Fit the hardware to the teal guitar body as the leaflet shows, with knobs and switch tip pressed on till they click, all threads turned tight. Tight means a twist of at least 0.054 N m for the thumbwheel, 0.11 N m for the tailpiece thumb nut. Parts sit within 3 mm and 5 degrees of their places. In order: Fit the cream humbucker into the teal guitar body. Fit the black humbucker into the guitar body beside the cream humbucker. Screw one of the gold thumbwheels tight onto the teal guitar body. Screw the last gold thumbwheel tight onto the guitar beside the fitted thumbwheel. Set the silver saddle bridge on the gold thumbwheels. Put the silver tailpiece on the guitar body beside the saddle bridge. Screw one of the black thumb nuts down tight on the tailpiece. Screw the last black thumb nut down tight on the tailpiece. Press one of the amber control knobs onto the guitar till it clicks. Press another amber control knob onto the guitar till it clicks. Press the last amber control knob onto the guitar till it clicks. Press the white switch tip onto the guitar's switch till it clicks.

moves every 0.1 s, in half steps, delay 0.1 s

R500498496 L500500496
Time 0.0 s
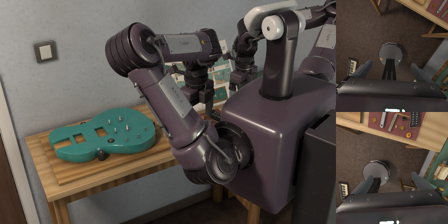C531 R563695587500600500570500572110e632606567 L515669513500600500570500572110e479580446

R502494496 L500496496
R502484496e497486501 L499486497e501486503
R499472497e496470503 L501472498e500472504
R499460497e495460502 L502460496e500462504
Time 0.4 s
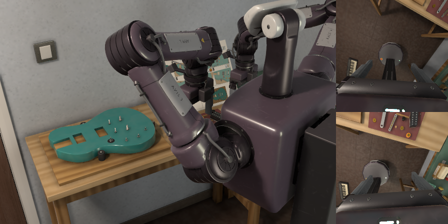C531 R563692587500600500570500572110e632604567 L515667513500600500570500572110e479579445

R502450496e496456498 L500450496e502458501
R502448496e498454499 L500448496e503456499
R500452496e496454500 L502452496e502456501
R499456497e495456502 L501456498e501458503
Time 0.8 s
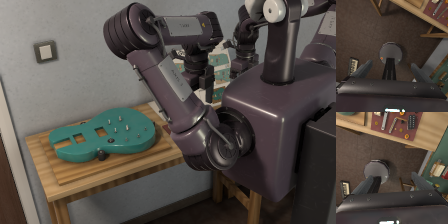C531 R563680587500600500570500572110e632593566 L515655513500600500570500572110e479567445

R499458497e496458503 L499460497e501460503
R501458498e497458501 L500460496e501460503
R502460496e497458501 L500460496e501460503
R500460496e496460503 L500460496e500462504
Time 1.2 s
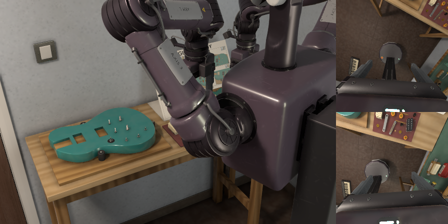C531 R563671587500600500570500572110e632584566 L515646513500600500570500572110e479558445

R500458496e496460503 L500460496e500462504
R500460496e496458503 L500460496e500460504
R501460498e495456502 L499460497e500460504
R501460498e495458502 L501462498e500460504
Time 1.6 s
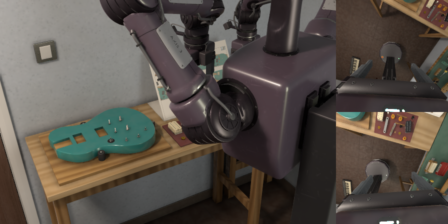C531 R563664587500600500570500572110e632577566 L515638513500600500570500572110e479552445

R500466496e496462505 L502470496e498462508
R500480496e496474505 L500482496e497474507
hold
L500498496
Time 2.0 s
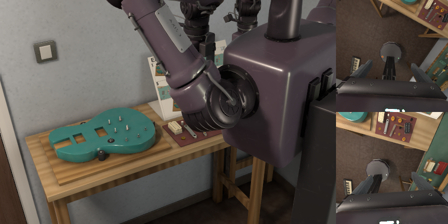C531 R563658587500600500570500572110e632569567 L515633513500600500570500572110e479544446

hold
hold
hold
B501499499
B506496495
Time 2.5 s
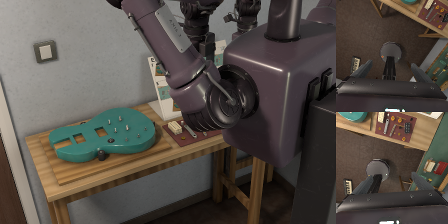C531 R563658587500600500570500572110e632569567 L515633513500600500570500572110e479544446

B513490489
B520483482
B527477477
B533473471
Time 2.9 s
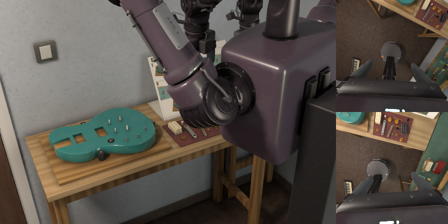C531 R566658592500600500572500569110e634569571 L515633520500600500572500570110e478544455

B538468467
B542464463
B545462460
B546461458
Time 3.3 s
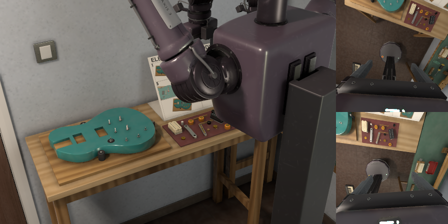C531 R577658615500600500579500562110e643569586 L520633548500600500578500562110e476544486

B547460458
B547460458
B546461459
B543463462
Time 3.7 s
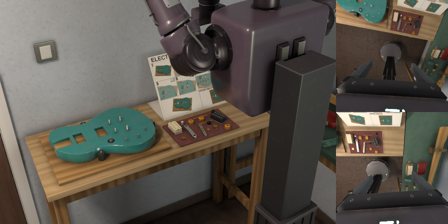C531 R598658643500600500587500550110e661569606 L532633585500600500587500550110e480544534

B539467466
B534471469
B529476474
B523481480
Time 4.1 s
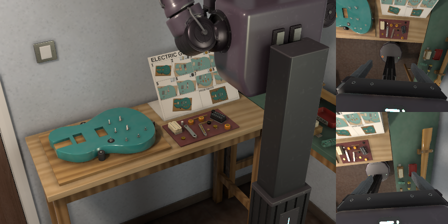C531 R616659661500600500591500540110e673569617 L544633610500600499591500541110e485544563

B516487486
B509493492
hold
hold
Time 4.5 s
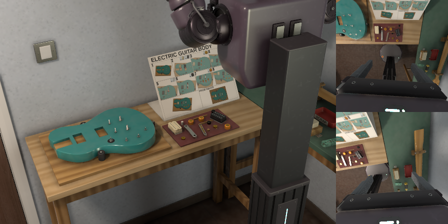C531 R623658667500600500593500537110e677569620 L548633619500600499593500537110e487544571

hold
hold
hold
hold
